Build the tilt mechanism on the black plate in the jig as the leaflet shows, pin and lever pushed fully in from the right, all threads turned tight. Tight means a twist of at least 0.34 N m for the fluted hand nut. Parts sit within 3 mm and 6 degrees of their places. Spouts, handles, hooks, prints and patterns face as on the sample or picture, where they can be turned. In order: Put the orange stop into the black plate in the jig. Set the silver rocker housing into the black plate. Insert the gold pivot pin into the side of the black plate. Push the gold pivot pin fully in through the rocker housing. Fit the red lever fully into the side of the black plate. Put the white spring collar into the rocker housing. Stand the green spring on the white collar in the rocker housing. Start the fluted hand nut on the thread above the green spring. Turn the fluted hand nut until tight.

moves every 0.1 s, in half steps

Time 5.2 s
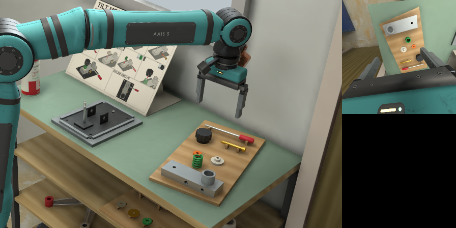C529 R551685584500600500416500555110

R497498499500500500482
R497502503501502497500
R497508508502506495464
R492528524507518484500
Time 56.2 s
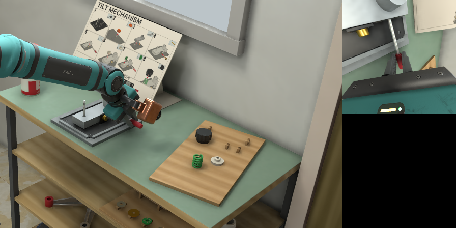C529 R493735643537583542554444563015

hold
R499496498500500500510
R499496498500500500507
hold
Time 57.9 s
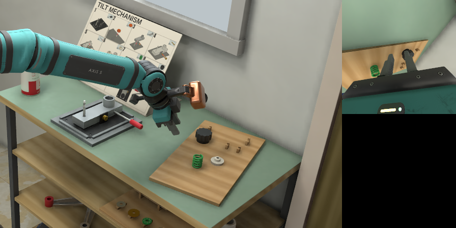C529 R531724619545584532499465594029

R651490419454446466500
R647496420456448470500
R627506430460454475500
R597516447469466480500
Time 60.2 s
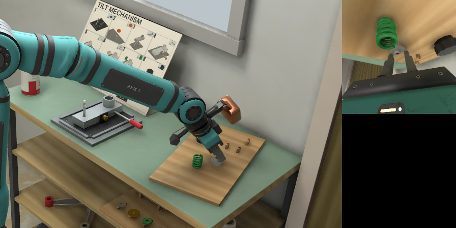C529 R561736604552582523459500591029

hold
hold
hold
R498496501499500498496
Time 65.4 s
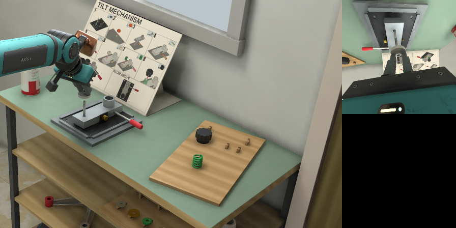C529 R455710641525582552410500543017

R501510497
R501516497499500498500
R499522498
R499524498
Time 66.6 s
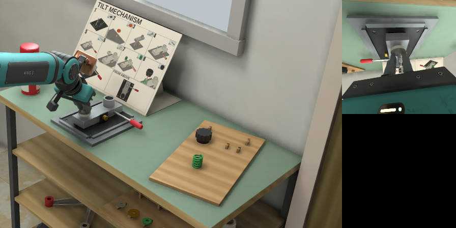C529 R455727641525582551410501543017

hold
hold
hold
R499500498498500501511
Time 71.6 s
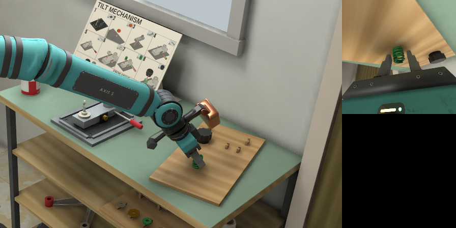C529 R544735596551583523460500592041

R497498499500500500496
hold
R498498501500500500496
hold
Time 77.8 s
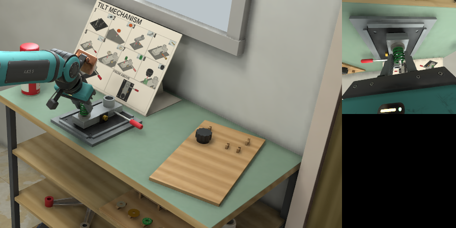C529 R455725640524583550410500543029

hold
hold
R499500498500500500511
hold
hold
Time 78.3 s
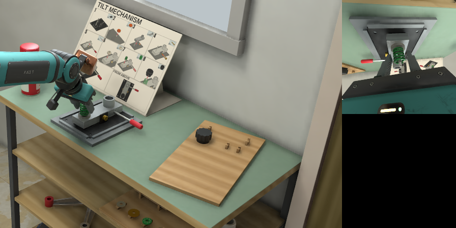C529 R455725640524583550410500543040

hold
R497492497
R497486497
R495466493
R495442487
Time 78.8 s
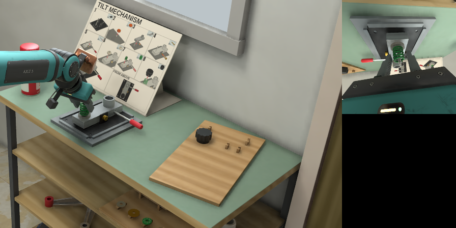C529 R455723640524583550410500543040

R506428483497498499500
R525432482493494498500
R563458486484488498500
R603486489478480498500
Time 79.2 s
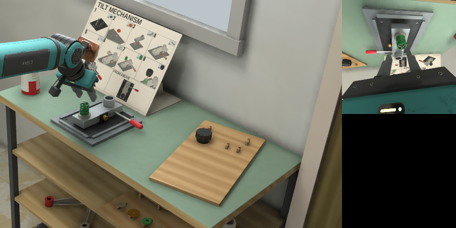C529 R458712637523585548408502540040

R638510491471474497512
R658520491469468497500
R668520490467466498519
R670518489468464500500
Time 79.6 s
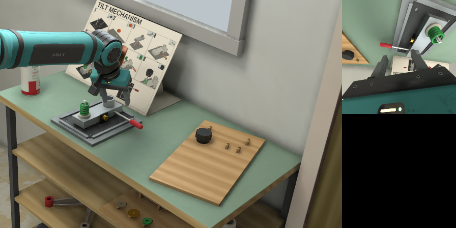C529 R483715636517592536403509522063

R672516488468464500500
R670516489468464502500
R670516489468464502500
R670520489467464504500
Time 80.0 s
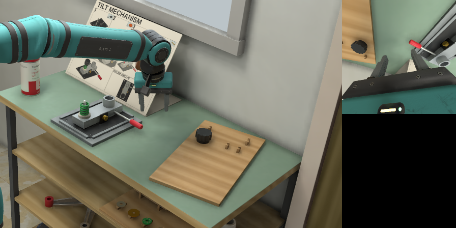C529 R513718634509597521400509499063

R667524488470464505500
R661528488471464507500
R640534490477470507500
R607536494481476505500
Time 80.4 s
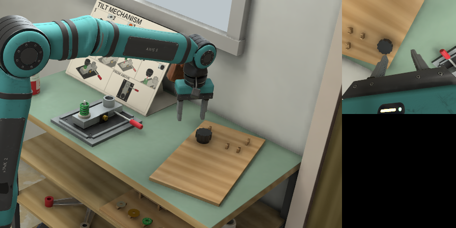C529 R541722632502600506403503476063

R567534495488486503500
R533524498494492500500
R510514498
hold
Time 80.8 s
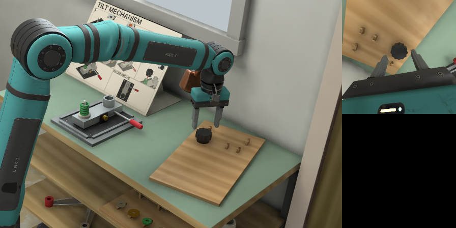C529 R550727632500600500405500470063

hold
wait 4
R496496500
hold
hold
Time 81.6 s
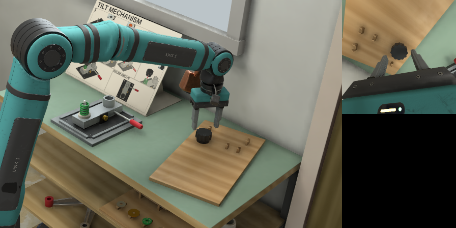C529 R550728632500600500405500470063

R498500501
R498506501
R496518501
R496528500
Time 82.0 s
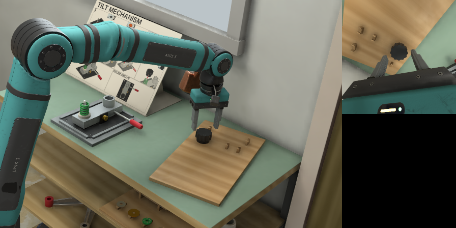C529 R550729632500600500405500470063

R496536500
R497536499
R497528499
R497518499
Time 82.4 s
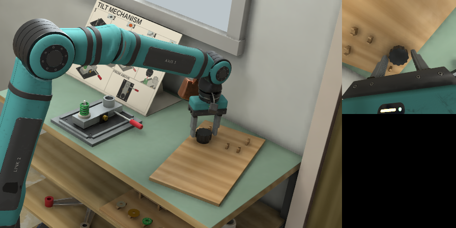C529 R550736632500600500405500470063

hold
R498500501499500498500
hold
R498496501499500498496
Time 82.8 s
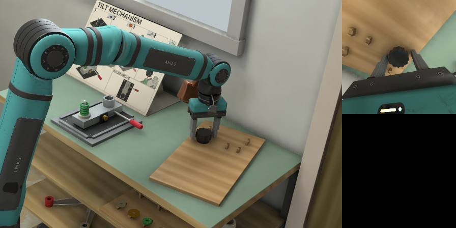C529 R550737632500600500405500470063

R497496499500500500500
R497496499500500500496
hold
R497498499500500500496
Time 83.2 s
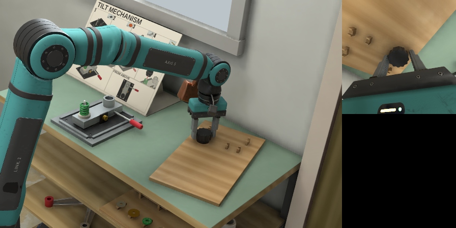C529 R550737632500600500405500470055

hold
R497498499500500500496
hold
R498496501500500500496
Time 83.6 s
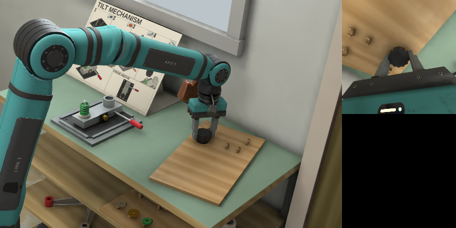C529 R549737632500600500405500470049

hold
R498496501500500500496
R497498499
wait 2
R497492499
R496486500500498500500
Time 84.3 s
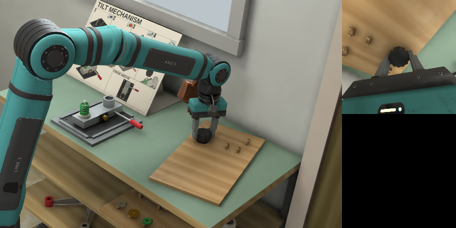C529 R549737632500600500405500470049

R478476500500488500500
R456468502500472500500
R414462506500446500500
R379458509500424500500
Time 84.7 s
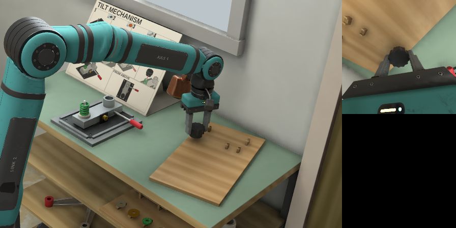C529 R544733633500600500410500456049

R347456511500406500500
R335452511500398500500
R330450511500394500500
R330446511501392502500
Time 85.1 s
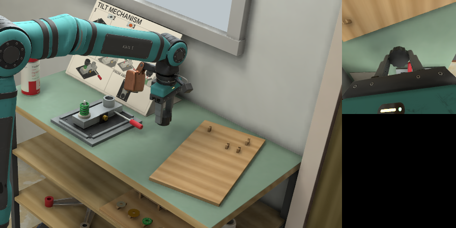C529 R513724635501600500456501410049

R330444511499392503500
R330444511499392503500
R331446513498392501500
R331448513501392502500
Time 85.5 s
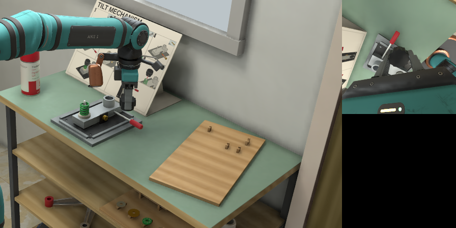C529 R484715637501600500520500402049

R335454511499394503500
R341460511499398503500
R367476507499416503500
R401490505501438502500
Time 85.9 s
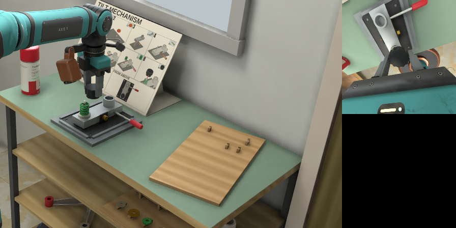C529 R458709639501600500570499428049

R445502502501464502500
R475506501
hold
R497500499
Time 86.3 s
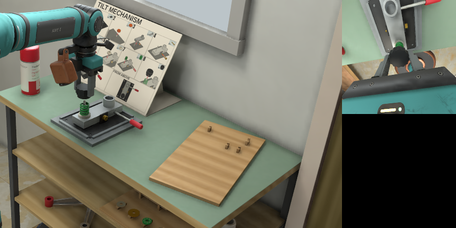C529 R454710639500600500577500437049

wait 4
R501498497
hold
hold
hold
R501500497
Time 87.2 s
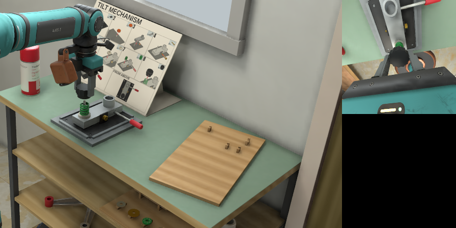C529 R454710639500600500577500437049

R501504497
R502510499
R502516499
R502522499
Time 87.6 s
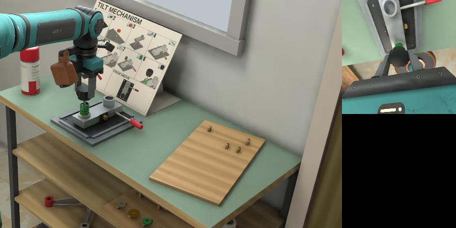C529 R454712639500600500577500437049

R499522498
R499516498
R499508498500506500500
R499504498499544498500
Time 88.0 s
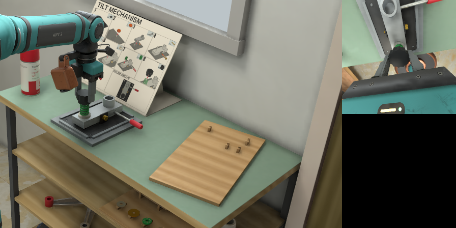C529 R454716639500600500577500436049

R499500498499588498500
R499500498500622500500
R500500500500632500500
R500500500499634498500
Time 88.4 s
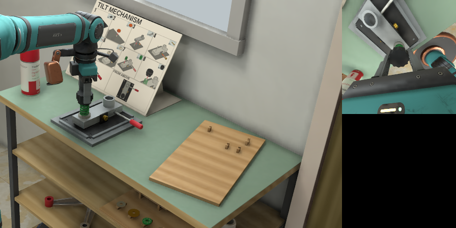C529 R454716640500600500527500404049

R500500500499634498500
R500500500500636500500
R500500500500636500500
R500500500499634498500
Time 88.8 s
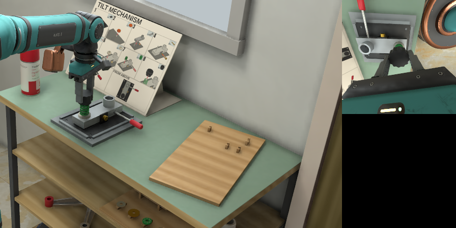C529 R454716640500600500448500414049

R500500500499634498500
R500500500500634500500
R500500500500636500500
R500500500500634500500
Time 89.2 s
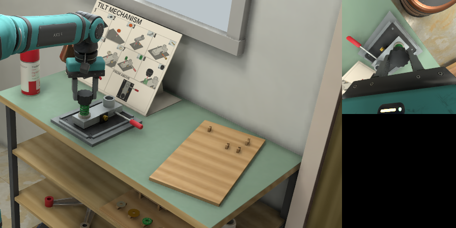C529 R454716640500600500405500468049

R502500499500634500500
R502500499500634500500
R502500499500636500500
R502500499500636500500
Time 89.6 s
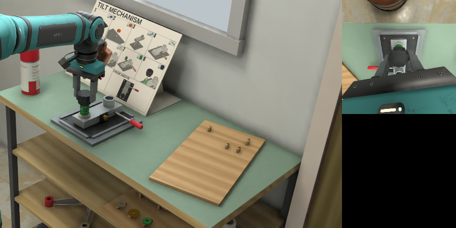C529 R454716640500600500417500556049

R502500499500634500500
R501500497500634500500
R501500497500634500500
R501500497500634500500
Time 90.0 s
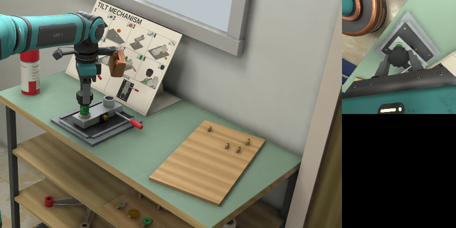C529 R454716640500600500483500599049

R501500497500634500500
R499500498500634500500
R499500498500636500500
R499500498500636500500
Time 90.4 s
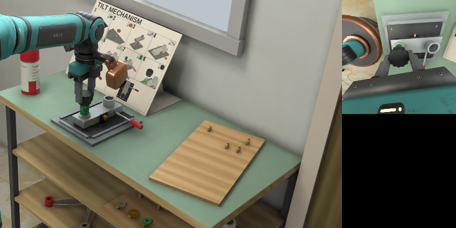C529 R454716639500600500551500586049

R499500498500636500500
R499500498500634500500
R499500498500634500500
R499500498500614500500
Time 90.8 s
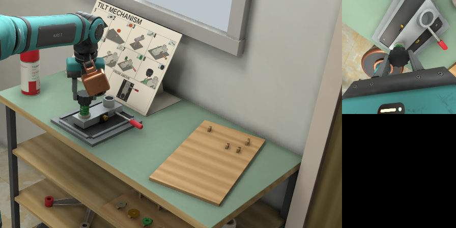C529 R454716639500600500599500512049

R499500498500572500500
hold
hold
hold
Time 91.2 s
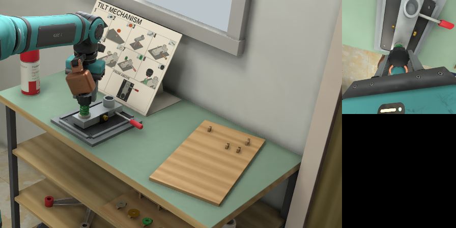C529 R454716639500600500598500480049

R499500498500456500510
R499500498500410500500
R499500498500374500500
R499498498500366500500
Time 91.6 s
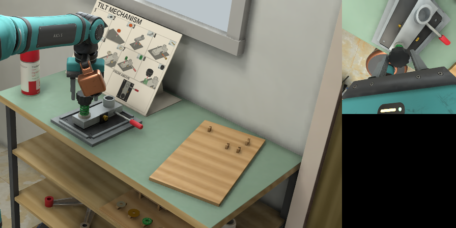C529 R454716639500600500598500521059

R499498498499366498500
R499496498501368497500
R499496498502366499500
R499496498500364500500
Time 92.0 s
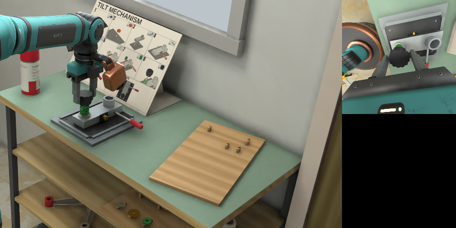C529 R454716639500600500553500585059

R499498498500362500500
R499498498500362500500
R499498498500362500500
R499498498500360500500
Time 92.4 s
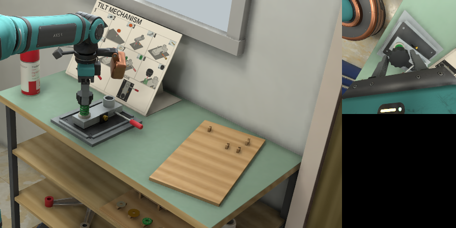C529 R454716639500600500483500599059

R499498498500360500500
R499498498500360500500
R499498498500362500500
R500498500500362500500
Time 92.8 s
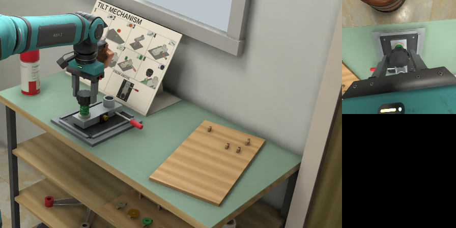C529 R454716639501600500410501544059

R499498498500362500500
R501498497501362502500
R501498497501364502500
R501498497500366500500
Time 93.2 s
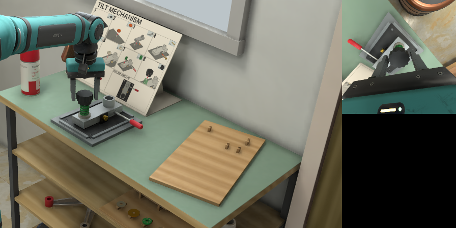C529 R454716639501600500404501473059

R500498500500368500500
R497496499500368500500
R499496498498368501500
R499498498498366501500
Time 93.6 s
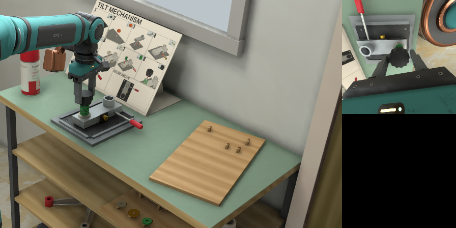C529 R454716639500600500461501408059

R499498498498366501500
R500498500500378500496
R499498498500416500500
R499498498500460500496
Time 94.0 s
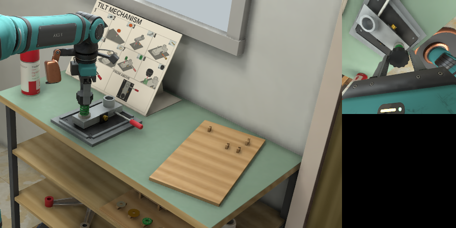C529 R455716639500600500532500405055

hold
R499498498500500500496
hold
R499498498500500500496
hold
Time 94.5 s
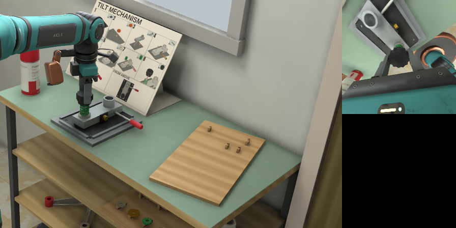C529 R454716640500600500537500407049

R499498498500510500496
R499498498500550500500
R499498498500592500500
R499498498500624500500
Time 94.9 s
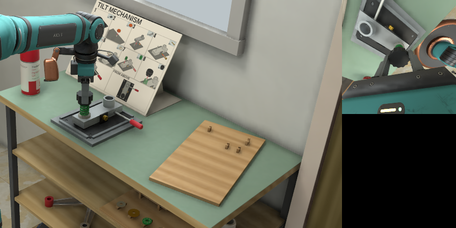C529 R454716639500600500504500400049

R499498498500632500500
R499498498500636500500
R499498498500636500500
R499498498500636500500
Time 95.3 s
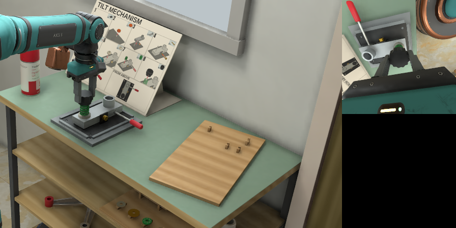C529 R454716639500600500438500422049

R500498500500634500500
R500498500500634500500
R500498500500634500500
R500498500500636500500
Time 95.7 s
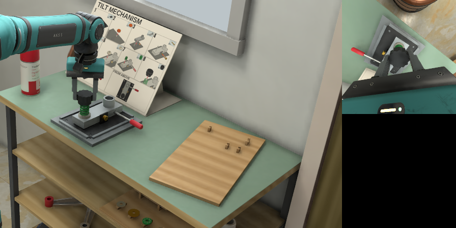C529 R454716639500600500400500491049

R500498500500636500500
R500498500500636500500
R500498500499634498500
R502498499499634498500
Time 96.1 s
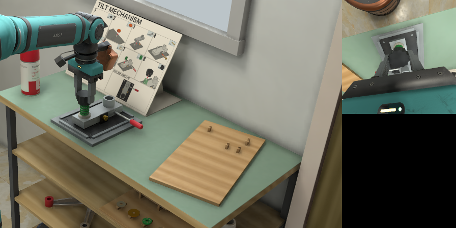C529 R454716639500600500432500573049

R502498499500634500500
R502498499500636500500
R502498499499636498500
R502498499499636498500
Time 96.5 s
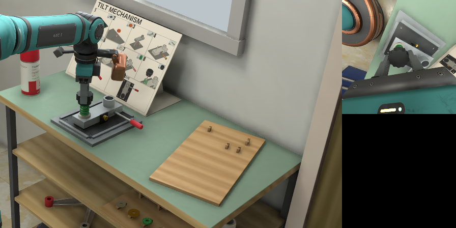C529 R454716640500600500507500600049

R501498497499634498500
R501498497500634500500
R501498497500634500500
R501498497500636500500
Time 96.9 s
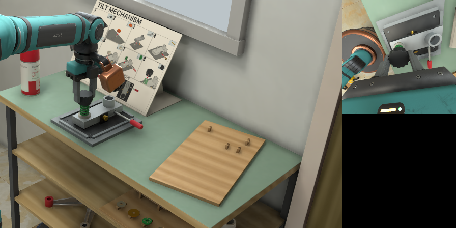C529 R454716640500600500577500564049

R501498497500630500500
R501498497500594500500
R501498497499550498500
hold
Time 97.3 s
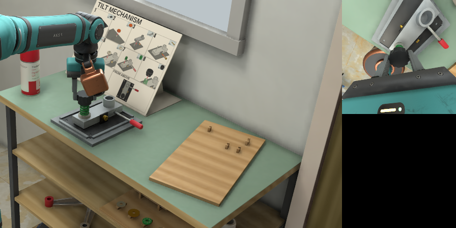C529 R454716640500600500598500517049

hold
hold
R501498497500454500510
R501498497500408500500
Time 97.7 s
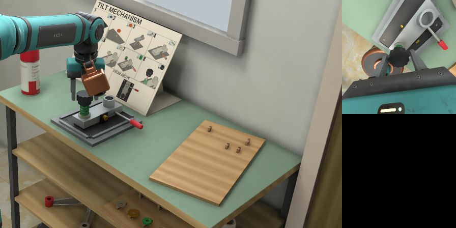C529 R454716640500600500596500529059

R501498497500372500500
R499498498499364498500
R499498498499364498500
R497498499499364498500
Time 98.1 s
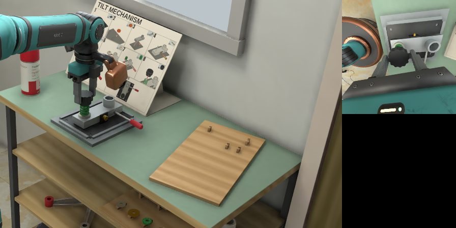C529 R455716640500600500545500589059

R499498498500364500500
R499498498500364500500
R499498498500364500500
R499498498500364500500
